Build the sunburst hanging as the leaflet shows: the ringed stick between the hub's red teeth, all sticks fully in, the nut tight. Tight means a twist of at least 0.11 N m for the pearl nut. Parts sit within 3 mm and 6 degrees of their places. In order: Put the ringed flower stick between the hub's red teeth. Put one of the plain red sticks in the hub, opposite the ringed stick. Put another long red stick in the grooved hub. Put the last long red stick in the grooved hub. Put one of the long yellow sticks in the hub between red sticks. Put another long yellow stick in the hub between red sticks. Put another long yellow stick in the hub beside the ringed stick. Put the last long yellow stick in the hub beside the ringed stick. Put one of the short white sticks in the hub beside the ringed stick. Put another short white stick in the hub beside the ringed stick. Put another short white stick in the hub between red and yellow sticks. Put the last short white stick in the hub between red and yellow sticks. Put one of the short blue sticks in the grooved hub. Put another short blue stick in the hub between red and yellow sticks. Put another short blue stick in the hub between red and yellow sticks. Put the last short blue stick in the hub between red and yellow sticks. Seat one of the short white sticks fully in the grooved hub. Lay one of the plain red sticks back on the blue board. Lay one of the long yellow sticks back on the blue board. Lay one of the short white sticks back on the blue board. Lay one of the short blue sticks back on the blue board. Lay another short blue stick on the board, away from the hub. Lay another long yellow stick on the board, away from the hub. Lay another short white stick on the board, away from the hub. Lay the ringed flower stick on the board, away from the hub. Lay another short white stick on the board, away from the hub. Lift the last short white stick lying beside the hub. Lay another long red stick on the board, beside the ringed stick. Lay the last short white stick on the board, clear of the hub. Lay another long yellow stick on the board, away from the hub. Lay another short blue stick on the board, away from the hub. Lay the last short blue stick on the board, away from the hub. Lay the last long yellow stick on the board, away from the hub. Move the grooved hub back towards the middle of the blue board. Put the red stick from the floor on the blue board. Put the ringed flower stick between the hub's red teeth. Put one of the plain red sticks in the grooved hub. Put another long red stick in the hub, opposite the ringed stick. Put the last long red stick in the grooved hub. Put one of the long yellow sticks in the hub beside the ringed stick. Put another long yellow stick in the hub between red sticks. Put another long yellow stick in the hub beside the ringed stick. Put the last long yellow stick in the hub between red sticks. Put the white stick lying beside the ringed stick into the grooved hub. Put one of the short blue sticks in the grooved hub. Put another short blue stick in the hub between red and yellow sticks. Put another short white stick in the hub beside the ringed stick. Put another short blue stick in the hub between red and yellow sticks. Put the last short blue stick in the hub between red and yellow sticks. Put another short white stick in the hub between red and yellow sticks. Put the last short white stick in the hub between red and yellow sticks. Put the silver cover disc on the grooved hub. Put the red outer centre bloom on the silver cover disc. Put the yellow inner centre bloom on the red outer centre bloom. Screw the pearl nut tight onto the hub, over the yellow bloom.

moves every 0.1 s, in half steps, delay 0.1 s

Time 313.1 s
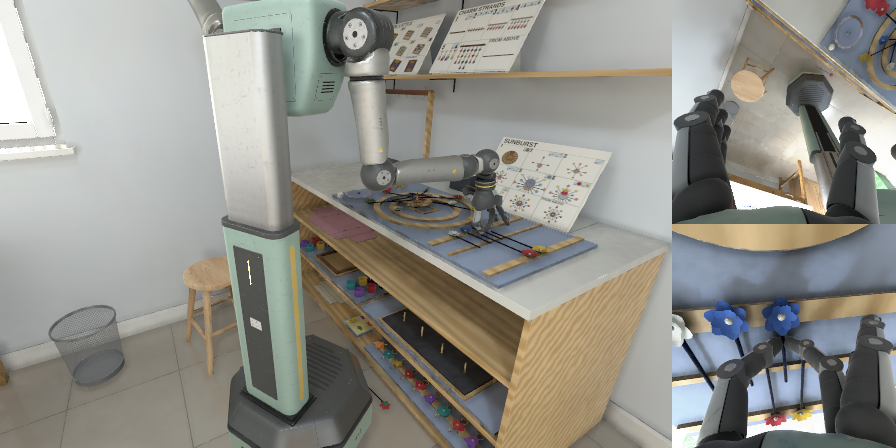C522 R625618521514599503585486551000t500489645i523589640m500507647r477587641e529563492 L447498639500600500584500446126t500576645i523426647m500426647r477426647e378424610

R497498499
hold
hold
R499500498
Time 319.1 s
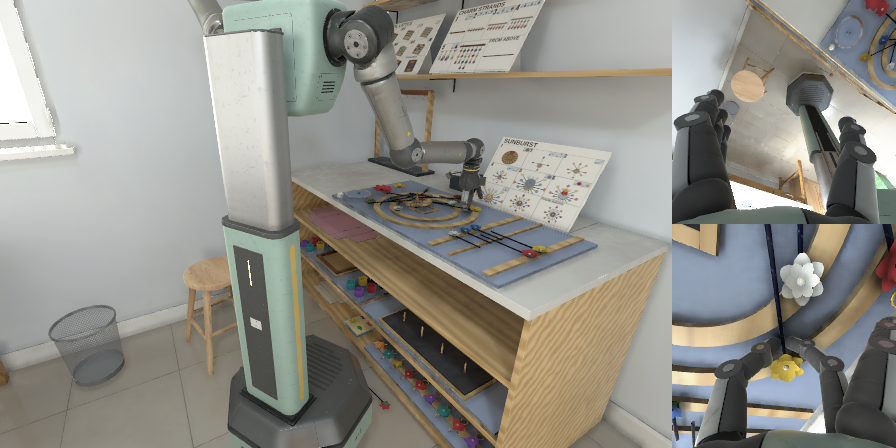C522 R629618577506599509560489579002t500488645i523600631m500508648r477600632e553553517 L447498639500600500584500446126t500576645i523426647m500426647r477426647e378424609

Rt500504498i500501499m500492496r500501499
Rt500506497i500497503m500488494r500497502
Ri500494505m500490495r500494505
Rt500507497i500493506m500490495r500493505
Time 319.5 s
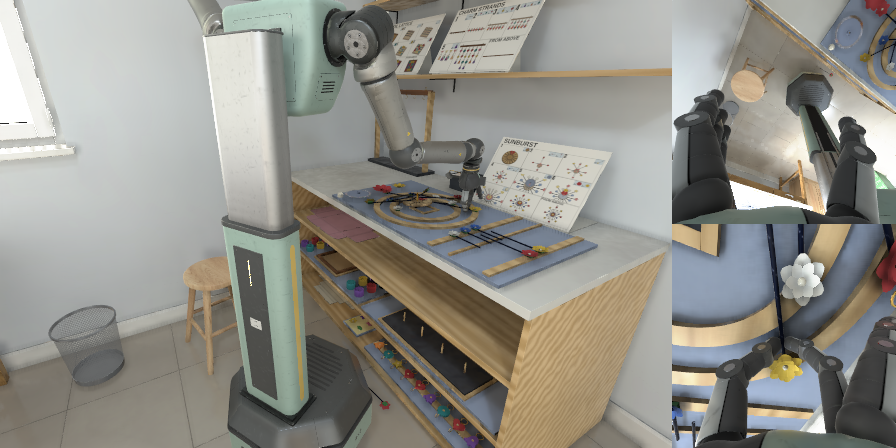C522 R629618577506599509560489579001t500488645i523598633m500507647r477597634e553553517 L447498639500600500584500446126t500576645i523426647m500426647r477426647e378424609

Ri500493505m500490496r500495503
Ri500494504r500496502
Ri500495503r500494504
Ri500495503r500493504
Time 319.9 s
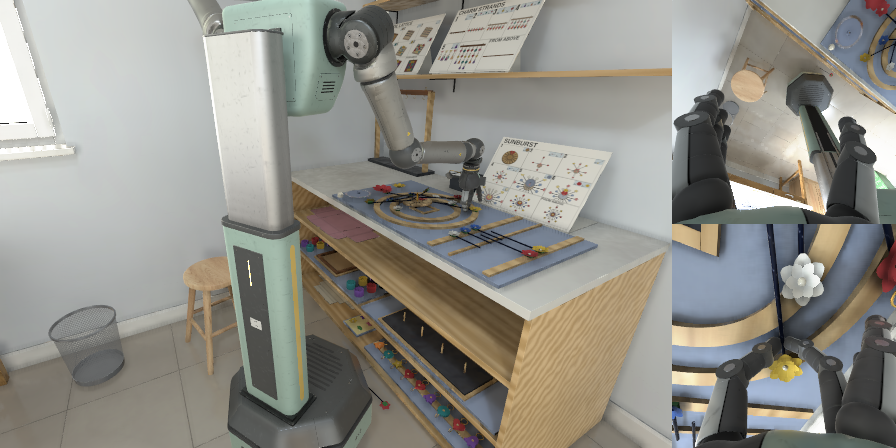C522 R629618577506599509560489579000t500489645i523589639m500507647r477589639e553553517 L447498639500600500584500446126t500576645i523426647m500426647r477426647e378424609

Ri500495503r500493504
Ri500495503r500496502
Ri500496502r500496502
hold
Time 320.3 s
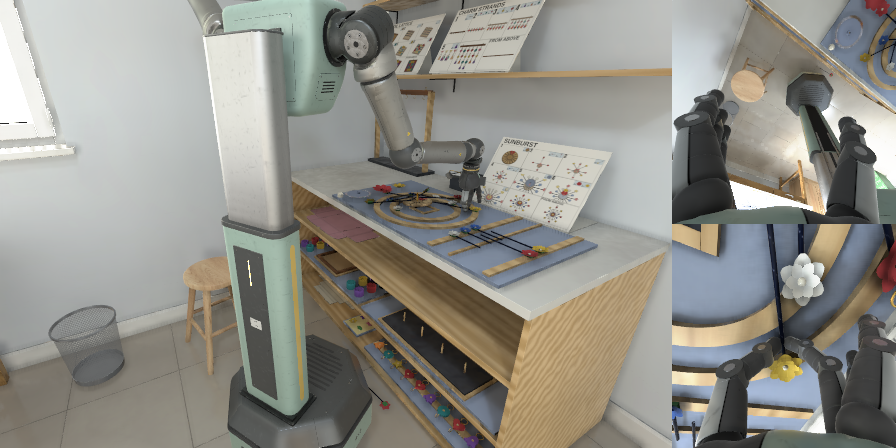C522 R629618577506599509560489579000t500489645i523585642m500507647r477583643e553553517 L447498639500600500584500446126t500576645i523426647m500426647r477426647e378424609

Ri500497501r500497501
hold
Ri500497501r500497501
Ri500496502
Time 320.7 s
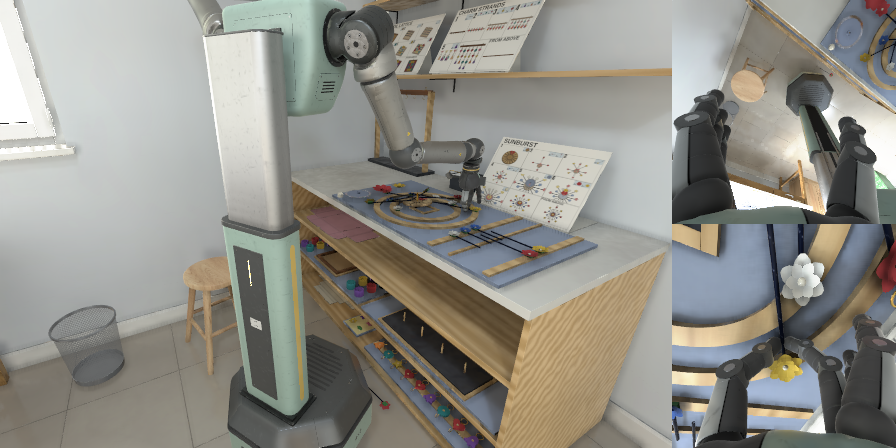C522 R629618577506599509560489579000t500489645i523581644m500507647r477580644e553553517 L447498639500600500584500446126t500576645i523426647m500426647r477426647e378424609

hold
hold
hold
hold
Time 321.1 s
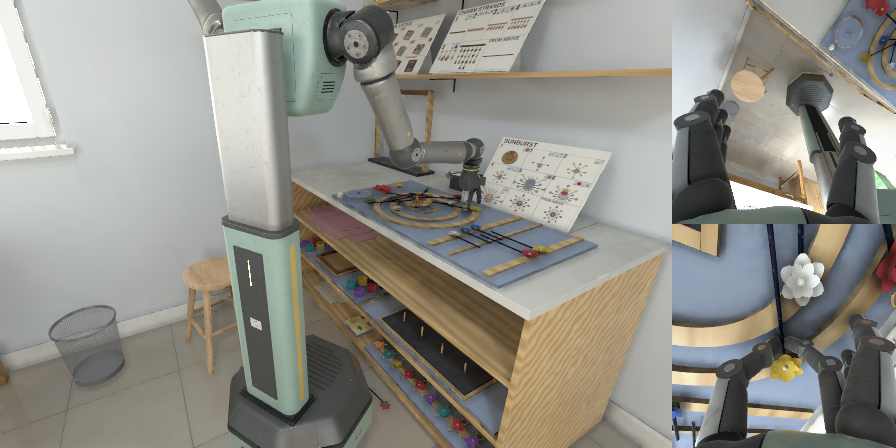C522 R629618577506599509560489579000t500489645i523578645m500507647r477578645e553553517 L447498639500600500584500446126t500576645i523426647m500426647r477426647e378424609

hold
R499490498
R499480498
R501466497
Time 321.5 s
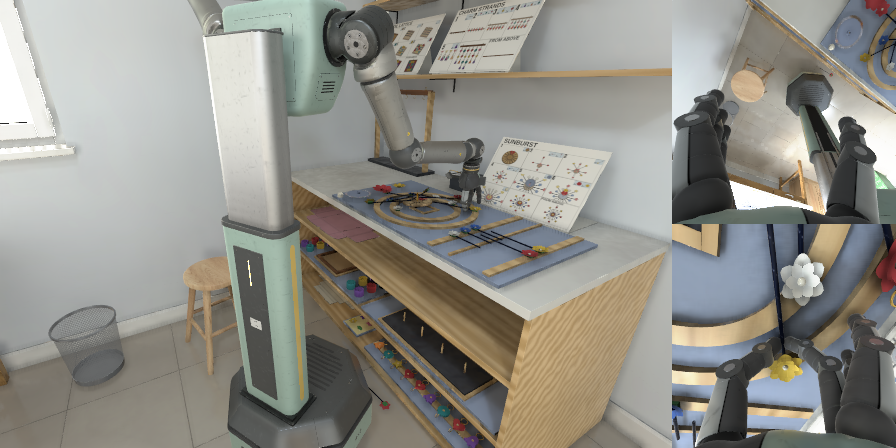C522 R629617577506599509560489579000t500489645i523577645m500507647r477578645e553553517 L447498639500600500584500446126t500576645i523426647m500426647r477426647e378424609

R502458495
R506464481500502500500
R512474462500506500500
R524482434500510500500
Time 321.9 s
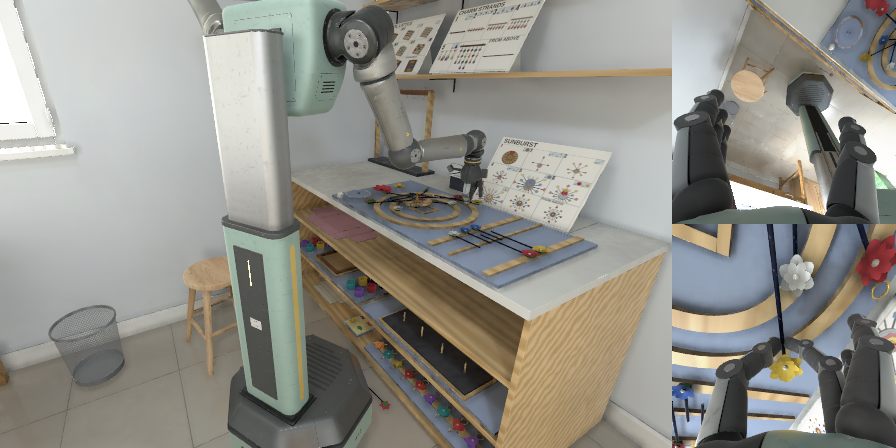C522 R630610574507599509561489579000t500489645i523577645m500507647r477578645e552554515 L447498639500600500584500446126t500576645i523426647m500426647r477426647e378424609

R535486410500514500500
R543492390500516500500
R546496380500518500500
R546498375500520500500
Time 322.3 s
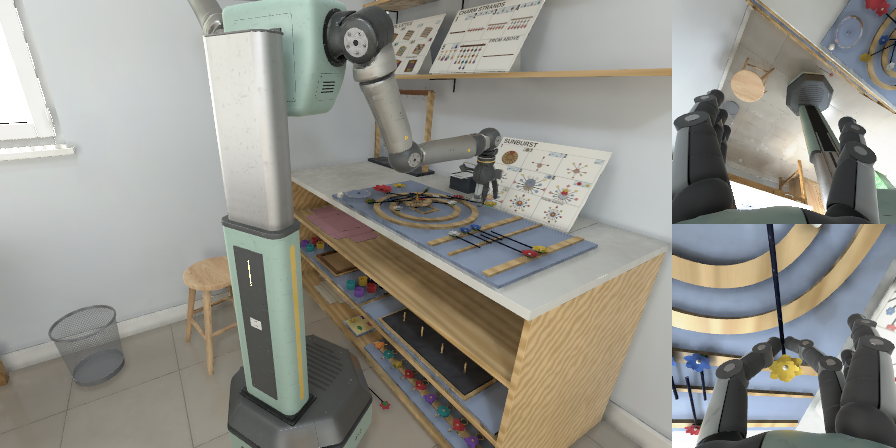C522 R638607554508599509569488572000t500489645i523577645m500507647r477578645e552556509 L447498639500600500584500446126t500576645i523426647m500426647r477426647e378424609

R545500378498520501500
R547500377498518501500
R547500377500518500500
R545506378500518500500
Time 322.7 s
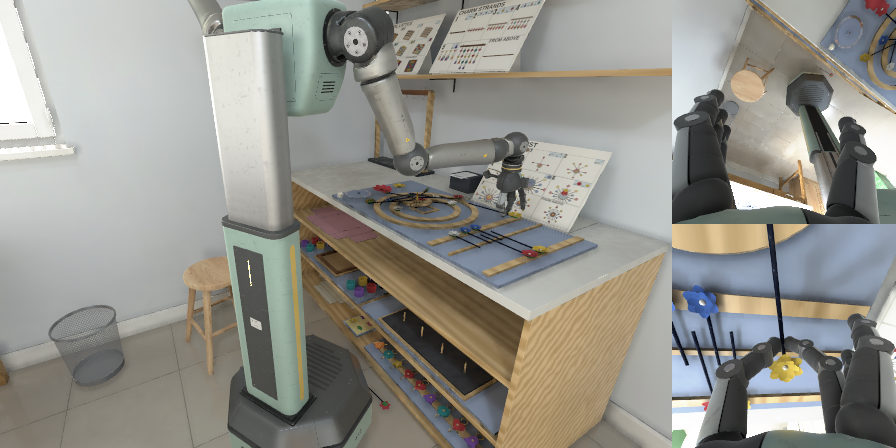C522 R650608524508599508580489559000t500489645i523577645m500507647r477578645e556555502 L447498639500600500584500446126t500576645i523426647m500426647r477426647e378424609

R544514383499518498500
R537520398499516498500
R527524421500512500500
R518520448498508501500
